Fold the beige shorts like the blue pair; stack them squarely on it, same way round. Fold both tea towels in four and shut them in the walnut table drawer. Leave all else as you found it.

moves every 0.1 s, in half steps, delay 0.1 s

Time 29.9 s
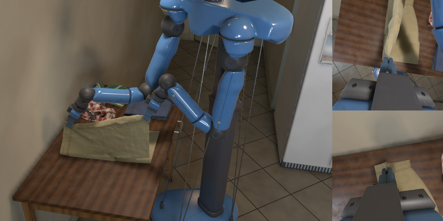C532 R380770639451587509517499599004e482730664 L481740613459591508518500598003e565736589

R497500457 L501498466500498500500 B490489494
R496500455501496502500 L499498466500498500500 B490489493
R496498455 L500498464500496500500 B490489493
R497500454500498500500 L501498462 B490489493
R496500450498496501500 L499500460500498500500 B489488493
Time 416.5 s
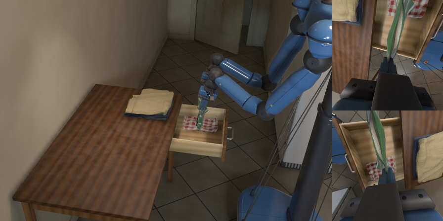C532 R563764717475597495404476517004e651734702 L557764678478597512596524484005e627727618

B497496499
hold
hold
hold
hold
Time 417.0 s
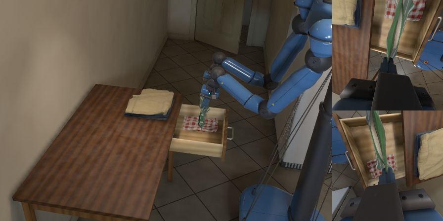C532 R566764719475597495404476517004e654734705 L559764680478597513596524484005e630727621

hold
hold
hold
hold
hold
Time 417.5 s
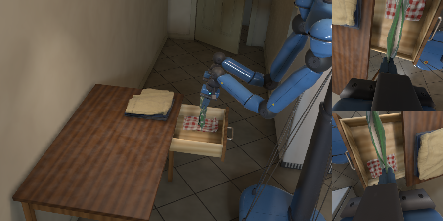C532 R566764719475597495404476517004e654734705 L559764681478597513596524484005e630727621

hold
hold
hold
hold
hold
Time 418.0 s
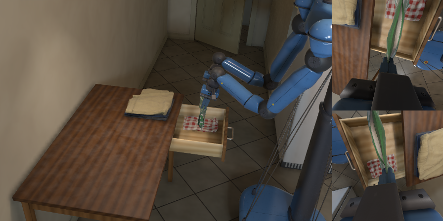C532 R566764719475597495404476517004e654734705 L559764681478597513596524484005e630727621

hold
hold
hold
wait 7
R500504500 L500504500
R500518500e500518500 L500518500e500518500
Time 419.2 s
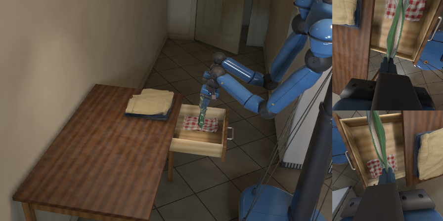C532 R566764719475597495404476517004e654734705 L559764681478597513596524484005e630727621

R502534499e500536500 L502532499e500536500
R500544500e502544499 L500544500e502544499
R498548501e503542500 L500550500e502542499
R501546502e503540500 L500548500e502542499
R503538500e500540500 L500538500e500540500
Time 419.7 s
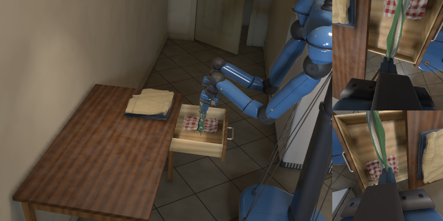C532 R566774719475597495404476517004e654742705 L559774681478597513596524484005e630736621

R500536500e500540500 L500536500e500540500
R500540500e500540500 L502538499e500540500
R500538500e500540500 L500538500e500540500
R500534500e498540501 L500534500e500540500
R500524500e496538501 L500526500e498538501
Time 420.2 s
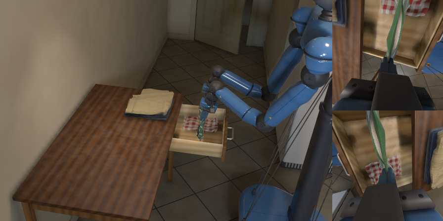C532 R566786719475597495404476517004e654754705 L559786681478597513596524484005e630747621

R500512500e496522501 Le498522501
hold
hold
hold
hold
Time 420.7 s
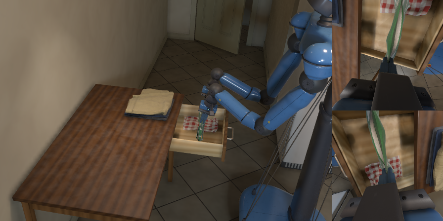C532 R566789719475597495404476517004e654759705 L559789681478597513596524484005e630752621

hold
hold
R490502503500500503500 L490502500500500503500
R479504506501500504500 L477506503501500504500
R467508510502500506500 L465508507502502506500
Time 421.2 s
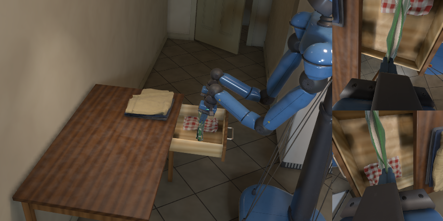C532 R564789720474596495405475517004e653759705 L558789681477596513595525484005e629752621

R457512510502502509500 L455512510501502507500
R454514513502502509500 L452516510500500510500
R456514512502500509500 L453516508500500510500
R457516510501500512500 L455516507502502509500
R457518510501502512500 L455518507502502509500
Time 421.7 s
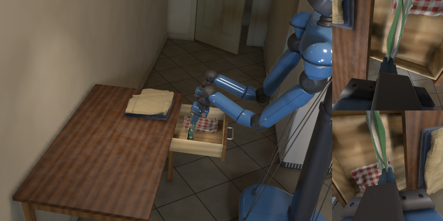C532 R552793722467594497407468516004e648757706 L546793684470594514593532484005e624749624

R456518509502502509500 L455520507501500512500
R455520510502500509500 L454522506501500512500
R455524510502500509500 L452524507502500509500
R455528510502500509500 L454526506501500507500
R464530505502500509500 L464528503501500507500
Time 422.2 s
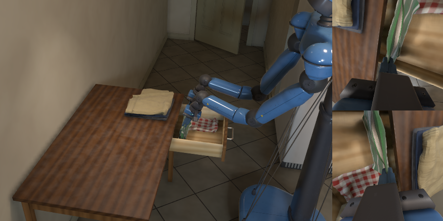C532 R540800725459591498410460516004e642754708 L533800686463591516590540484005e618744627

R480530503503502508500 L478530502502500509500
R506530501 L503532498
R529530498500500503500 L528530494
R542524495 L542524492
R546516494 L547518492
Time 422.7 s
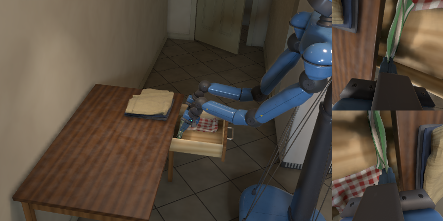C532 R539808725456590499411456516004e643755707 L532808686459590517589544484005e618744627

R548516493 L547516489
R547518492 L545518490
R545520493500500497500 L544522491499500498500
R542522495 L541524491
R535520496 L535522493499500498500
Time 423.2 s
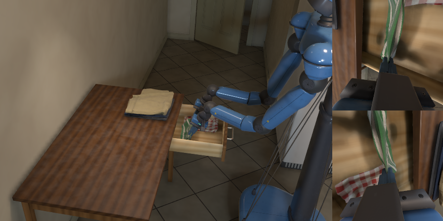C532 R552814723456590499411457516004e655759705 L545814684459590517589543484005e628751622

R525516496 L524516494499500498500
R513508500 L512508496
hold
hold
hold
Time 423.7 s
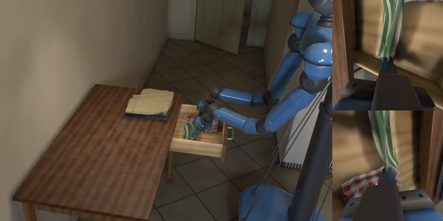C532 R556817722456590498411457516004e660760704 L549817683460590516589542484005e631753620

hold
hold
R504500499500502497500 L503500498
R507504499 L508504497
R509506498 L508506497
R512506499 L508506497
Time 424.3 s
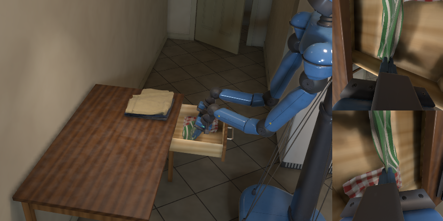C532 R557817722458591499411458516004e659760704 L550817683460590516589542484005e632753620

R510506500 L510506497
R510506500 L510506497
R510506500 L509506498499500498500
R509506498 L509506498
R509506498 L509506498
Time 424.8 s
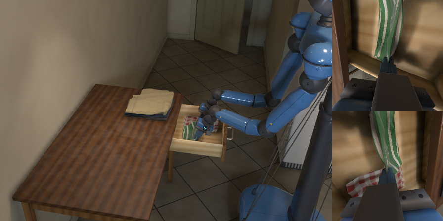C532 R560819721458591499411458516004e662761703 L553819683461591516590541484005e633754619

R510506500 L509506498
R510506500499500498500 L509506498
R509506498 L510506497
R509506498 L509508495
R509506498 L508508497
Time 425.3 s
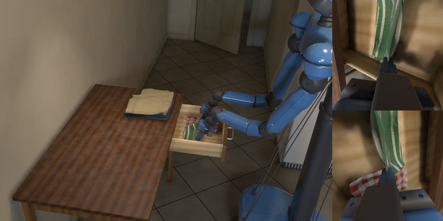C532 R562821721458591498410459516004e664761703 L555821682461591516590541484005e635755618

R509506498502502499500 L509506498
R510508500 L509506498499500498500
R510508500 L509508498
R509508498 L509508498
R507506499 L508506497
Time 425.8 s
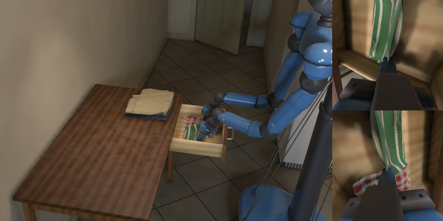C532 R565823720459591499410460517004e666762702 L557824682462591515590541484005e636756617

R507506499 L508506497
R509506498 L509508498
R509508498499500498500 L509508498
R507508499 L509508498
R508508501 L507508499
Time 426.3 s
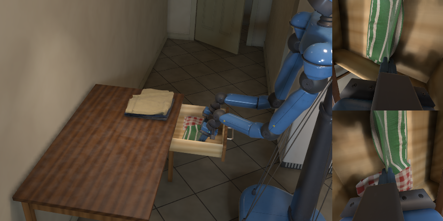C532 R567826720460592498410460517004e667762702 L560826681462591515590541484005e637756617

R510508500 L507506499499500498500
R509508498 L509506498
R507506499 L509506498
R507506499502500499500 L508508497
R507508499 L506508498
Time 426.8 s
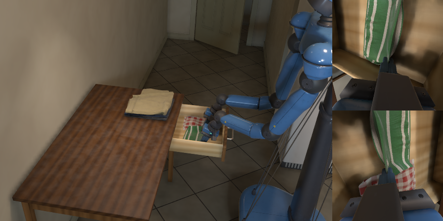C532 R569828720460592499410461517004e669762701 L562828681462591515590540484005e638757616

R509508498 L506508498
R507508499 L508508497
R507508499 L509508498
R509508498499500498500 L509508498499500498500
R507506499 L506506498
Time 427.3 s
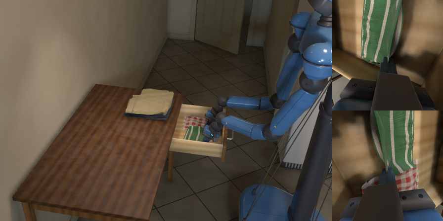C532 R571830719460592499409461516004e670762701 L564830681463592515590540484005e639757616

hold
L502502499
hold
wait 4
R500500500500500500524 L500500500500500500524
hold
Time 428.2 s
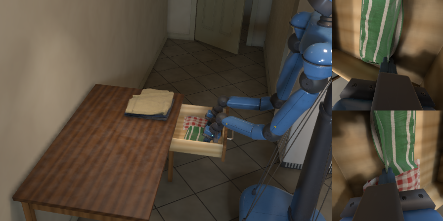C532 R571831719461592498409462516004e671762701 L564831680463592515591539484005e639757616

hold
hold
L500498500
hold
hold
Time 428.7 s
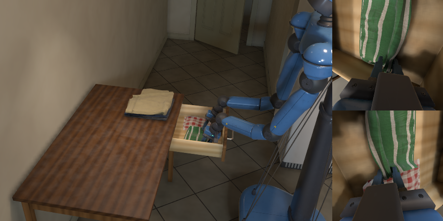C532 R571831719461592498409462516028e671762701 L564831680463592515591539484029e639757616

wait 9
R506490501 L506490501502500499500
R512482499499500498500 L513482500502500496500
R522476496499500493500 L523476497500500490500
R532472495499500488500 L532470495497502487500
R534470494498500484500 L534470494499502486500
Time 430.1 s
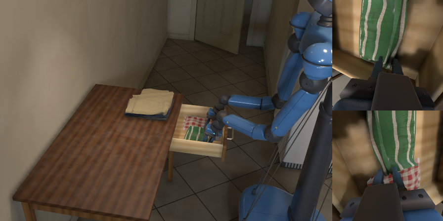C532 R575827719464593498408465517028e673762700 L568827680468594515592534484029e641758614

R529468495498500484500 L529470495499500486500
R523464497499500488500 L523464497497500487500
R520460497498500491500 L519460498497500490500
R513458497498500491500 L513458497498500491500
R507458499499500493500 L509458498498500494500
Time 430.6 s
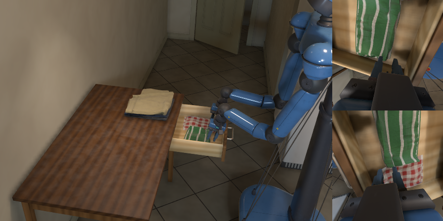C532 R582817717475597496404476517028e674763700 L575817679479597513596523482029e642758613

R502456499499500496500 L503456500
R500456500 L500456500
R500458500 L500458500
R500458500 L498458501
R499456498 L498456501
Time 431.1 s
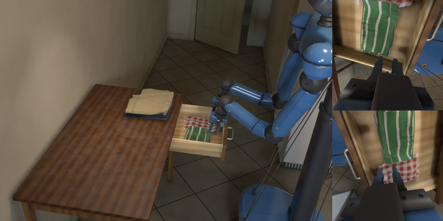C532 R583805717478597495404479517028e672762701 L576805679481597513596521482029e641758613

R497456500 L498456501
R497464500 L497466500
R498476501 L499476498
R500488500 L500486500
hold
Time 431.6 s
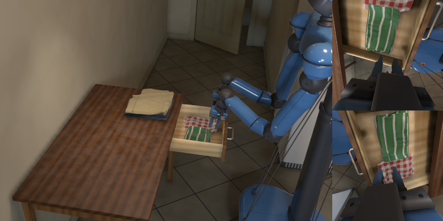C532 R582795717478597495404479517028e669762701 L575795679481597513596521482029e640757615

hold
hold
R518500496502500506508 L500494490501500502532
R541500491504502512500 L500486477
R563502486506502521500 L502480463502500503500
R575502482507500525500 L503476452505500506500
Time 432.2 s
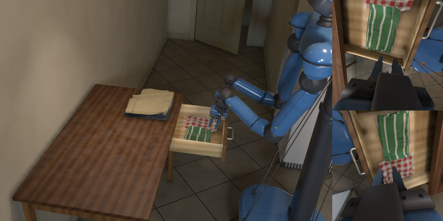C532 R586795716474596497405475518029e676763700 L575794677480597513596522482029e641758613

R576506481508500527500 L503474445505500506500
R572510482508502527500 L502476440502500506500
R565512482508502527500 L502480440502500506500
R559516485508502527500 L501482439505500506500
R558532483509502528500 L500482434505500506500
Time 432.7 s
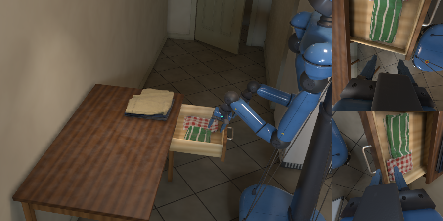C532 R606797711451587505415450516036e713756691 L576787661475595517595528483061e647761604

R558548483508502529500 L499482430503502508500
R552560485506502528500 L500484429503502508500
R540566489506504528500 L500486429505502506500
R518568494506502524500 L498488428505500506500
R498566497504500518500 L498488433502500506500
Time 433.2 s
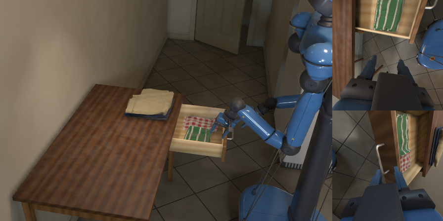C532 R621811707430570513431429513036e737742696 L576782642469592522592535483061e657763595

R480552500502500509500 L498490446501500504500
R471536502 L499494460
R480520503 L500498477501500502500
R494506502500500500500
hold
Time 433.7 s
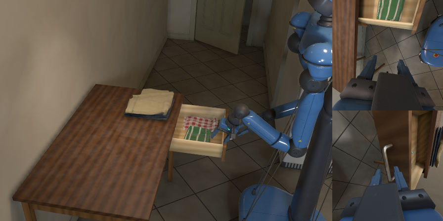C532 R617824707425564514437423511036e731747699 L575780628466591525591539484061e663763592

hold
hold
hold
R486512501
R472524504
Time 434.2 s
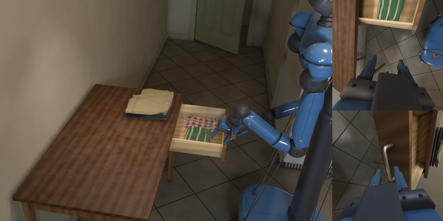C532 R617824707425564514437423511036e731747698 L575780629466591524591539484061e663763592

R466526506
R471524505
R482514504
hold
hold
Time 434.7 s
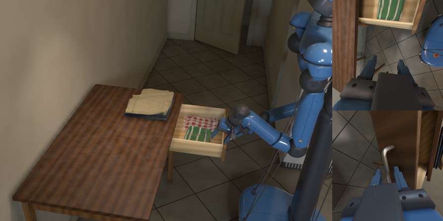C532 R610830708424564514437423512036e723751696 L575780629466591524591539484061e663763592

hold
R502500499500500500495
hold
hold
hold
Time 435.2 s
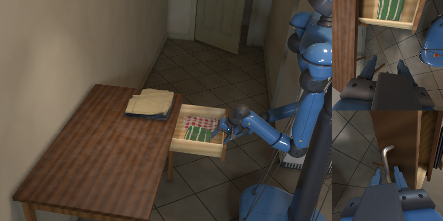C532 R610830708424564514437423511036e723751696 L575780629466591524591539484061e663763592

hold
R500498500500500500495
hold
R500500500500500500495
hold
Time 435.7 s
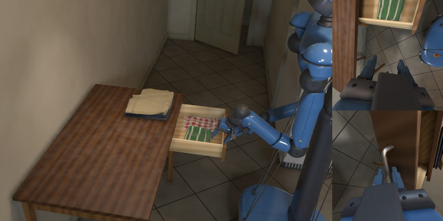C532 R610830708425564514437423511026e723751696 L575780629466591524591539484061e663763592

R500500500500500500495
hold
R500500500500500500495
hold
R500500500500500500497
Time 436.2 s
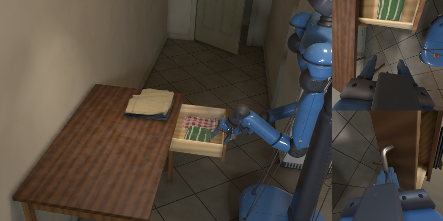C532 R610830708424564514437423511011e723751696 L575780629466591524591539484061e663763592

hold
R500500500500500500497
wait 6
R488500501
R477500503
R458500508
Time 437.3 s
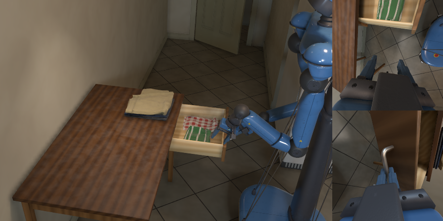C532 R609830708425564514437423511011e723751696 L575780629465591525591539484061e663763592

R442500510
R435500510
R435500510
R437500511 L497500500
R439500509
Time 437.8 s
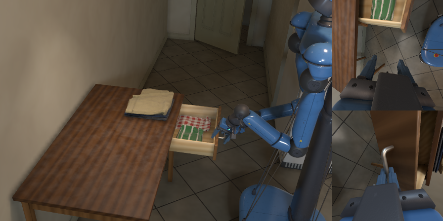C532 R596830711425564513437424511011e713756696 L575780629465591524591539484061e663763592

R439500509
R438500508
R436500509
R438500508500500500500
R438500508
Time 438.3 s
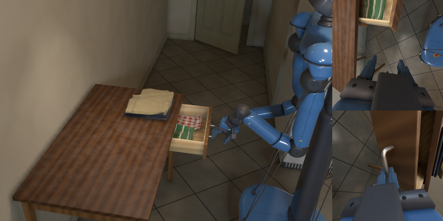C532 R582830714425564514437424511011e700760696 L575780629465591524591539484061e663763592

R438500508
R438500508
R439500507
R439500507
R438500505
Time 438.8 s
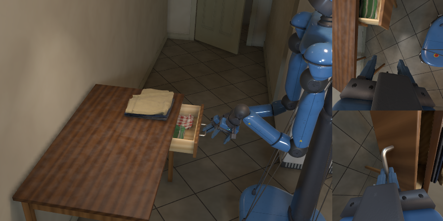C532 R568830716425565514436424511011e686762698 L575780629465591524591539484061e663763592

R437500506
R437500506
R438500505
R438500505
R438500505
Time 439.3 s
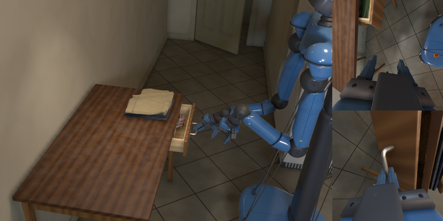C532 R553830719425565514436424511011e672762700 L575780629465591524591539484061e663763592

R440500504
R440500504
R440500504
R448500502
R462500499
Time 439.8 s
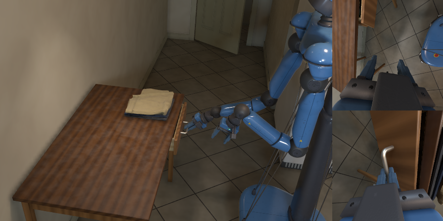C532 R539830722425565514436424511011e656760702 L575780629465591524591539484061e663763592

R478500497
hold
hold
R489500496
R485500497
R480500498
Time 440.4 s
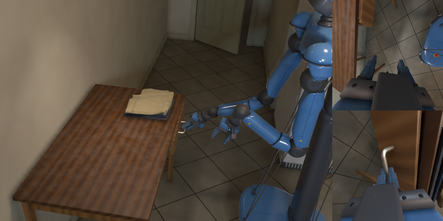C532 R536830722425565514436424511011e652758703 L575780629465591524591539484061e663763592

R480500498
R482500496
R482500496
R482500496
R482500499
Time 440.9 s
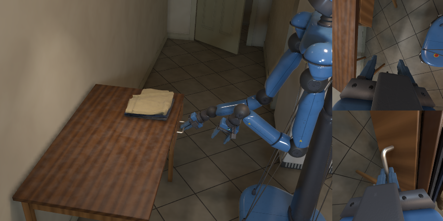C532 R534830723425565514436424511011e649757703 L575780629465591524591539484061e663763592

R482500499
R483500498
R483500498
R482500499
R482500499
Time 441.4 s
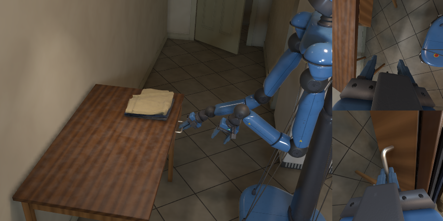C532 R532830723425565514436424511011e646756704 L575780629465591524591539484061e663763592

R482500499
R482500499
R482500499498500501500
R499500498500500500500
hold
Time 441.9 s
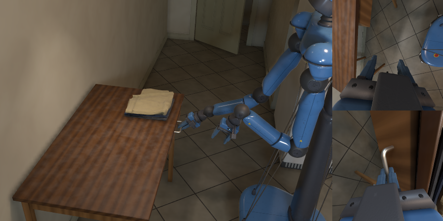C532 R530830723425565514436424511011e644755704 L576780628465591524591539484061e663763592

hold
hold
hold
hold
R500502500
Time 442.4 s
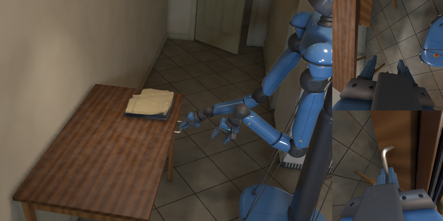C532 R530830723425565514436424511011e644756704 L575780628465591524591539484061e663763592

hold
hold
hold
R500502500500500500523
hold
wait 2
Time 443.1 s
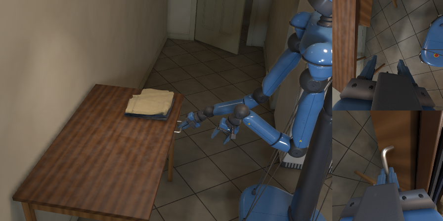C532 R530830723425565514436424511011e645756704 L575780628466591524591539484061e663763592

hold
hold
hold
hold
hold
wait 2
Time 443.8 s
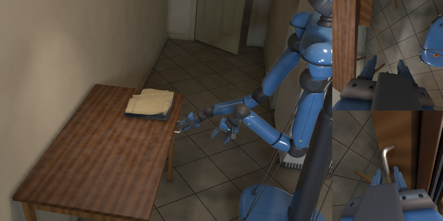C532 R530831723425565514436424511034e644756704 L575780629466591524591539484061e663763592

hold
R499498498
R497498500498500501500
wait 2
R508494497
R514486495
